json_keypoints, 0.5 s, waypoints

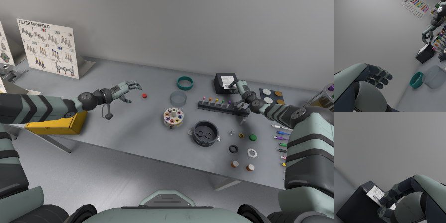R 698 -363 883, 63 23 -74, 77 -1 64, 5, tips 13 28 104, 19 43 104, 5 49 106, -9 34 52. L 572 153 962, 38 -47 -80, -50 62 -61, 69, tips 13 1 104, 18 -80 105, 3 -80 105, -11 -80 102. Base. Head 0 55. Camera 126 0 1465, 57 0 -82, 0 -100 0
{"right": {"points": [622.1, -390.4, 972.2, 687.8, -363.1, 874.7, 707.3, -363.4, 891.1], "thumb": [12.6, 28.2, 103.7], "index": [19.5, 43.0, 104.4], "middle": [4.8, 49.5, 105.8], "ring": [-8.7, 33.9, 51.9]}, "left": {"points": [526.6, 209.8, 1058.0, 550.2, 180.9, 935.7, 594.4, 125.8, 989.3], "thumb": [12.6, 1.4, 104.3], "index": [17.7, -80.1, 105.2], "middle": [3.4, -79.8, 105.3], "ring": [-10.6, -79.9, 102.3]}, "base": [0.0, 0.0, 0.000], "head": [0.000, 0.960]}

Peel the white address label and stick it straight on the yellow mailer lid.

{"right": {"points": [618.9, -391.1, 1006.6, 686.1, -363.8, 910.5, 701.5, -364.0, 923.3], "thumb": [13.7, 36.7, 101.2], "index": [18.7, 38.8, 103.1], "middle": [5.0, 43.0, 102.7], "ring": [-8.8, 35.6, 48.9]}, "left": {"points": [527.5, 209.4, 1057.6, 551.0, 180.6, 935.1, 595.4, 125.2, 989.1], "thumb": [13.0, 2.0, 104.4], "middle": [3.4, -80.0, 105.3], "ring": [-10.6, -79.8, 102.2]}, "base": [-0.1, 0.0, 0.000], "head": [0.000, 0.958]}
